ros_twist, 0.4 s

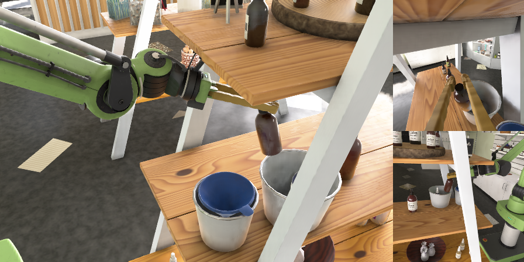R 720 4 258, 88 -37 -29, -36 -93 10, 15. Camera 310 -554 656, 33 75 -57, 91 -40 -1

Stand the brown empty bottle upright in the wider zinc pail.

twist: {linear: {x: -0.020, y: -0.087, z: -0.025}, angular: {x: 0.02, y: 0.03, z: -0.27}}
gripper: {position: 0.000}
